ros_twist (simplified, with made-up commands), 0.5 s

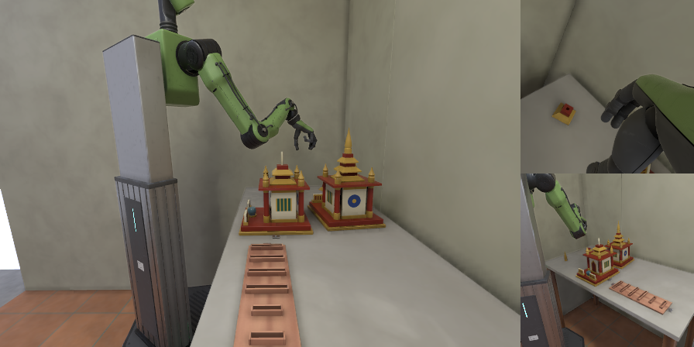R 535 -338 252, 0 1 -100, 77 -64 0, 54, tips 15 12 124, 24 81 126, 7 81 125, -10 40 66. Base. Camera -539 -879 354, 78 60 -19, 60 -80 -3

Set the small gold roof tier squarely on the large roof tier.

twist: {linear: {x: 0.001, y: 0.001, z: 0.000}, angular: {x: 0.00, y: 0.00, z: 0.00}}
gripper: {position: 0.054}
thumb: {thumb_x: 0.000, thumb_y: 0.000, thumb_z: 0.000}
index: {index_x: 0.000, index_y: 0.000, index_z: 0.000}
middle: {middle_x: 0.000, middle_y: 0.000, middle_z: 0.000}
ring: {ring_x: 0.000, ring_y: 0.000, ring_z: 0.000}
cmd_vel: {linear: {x: 0.203, y: 0.008}, angular: {z: 0.167}}
